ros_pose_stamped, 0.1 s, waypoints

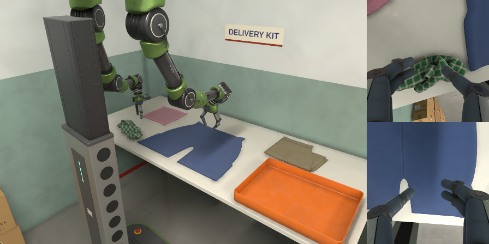R 579 -109 969, 0 0 -100, 26 -97 0, 47, tips 0 -33 145, 12 31 147, -12 31 147. L 446 405 923, 0 1 -100, -44 -90 0, 48, tips 0 33 146, 12 -32 147, -12 -32 147. Base. Camera -572 -1073 1704, 63 65 -43, 71 -70 -2
right_pose: {position: {x: 0.5793, y: -0.1093, z: 0.9690}, orientation: {x: -0.991, y: -0.131, z: 0.001, w: 0.000}}
right_gripper: {position: 0.0470}
right_thumb: {thumb_x: 0.0000, thumb_y: -0.0326, thumb_z: 0.1454}
right_index: {index_x: 0.0115, index_y: 0.0315, index_z: 0.1466}
right_middle: {middle_x: -0.0115, middle_y: 0.0315, middle_z: 0.1466}
left_pose: {position: {x: 0.4463, y: 0.4054, z: 0.9232}, orientation: {x: -0.974, y: 0.227, z: 0.001, w: 0.002}}
left_gripper: {position: 0.0478}
left_thumb: {thumb_x: 0.0000, thumb_y: 0.0331, thumb_z: 0.1457}
left_index: {index_x: 0.0115, index_y: -0.0318, index_z: 0.1468}
left_middle: {middle_x: -0.0115, middle_y: -0.0318, middle_z: 0.1468}
base: {forward: 0.0000, left: 0.0000, turn_left: 0.000}

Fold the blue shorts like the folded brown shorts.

right_pose: {position: {x: 0.5829, y: -0.1199, z: 0.9640}, orientation: {x: -1.000, y: -0.031, z: 0.001, w: 0.000}}
right_gripper: {position: 0.0474}
right_thumb: {thumb_x: 0.0000, thumb_y: -0.0335, thumb_z: 0.1454}
right_index: {index_x: 0.0115, index_y: 0.0317, index_z: 0.1467}
right_middle: {middle_x: -0.0115, middle_y: 0.0317, middle_z: 0.1467}
left_pose: {position: {x: 0.4252, y: 0.3841, z: 0.9232}, orientation: {x: -0.987, y: 0.161, z: 0.002, w: 0.002}}
left_gripper: {position: 0.0479}
left_thumb: {thumb_x: 0.0000, thumb_y: 0.0327, thumb_z: 0.1460}
left_index: {index_x: 0.0115, index_y: -0.0322, index_z: 0.1469}
left_middle: {middle_x: -0.0115, middle_y: -0.0322, middle_z: 0.1469}
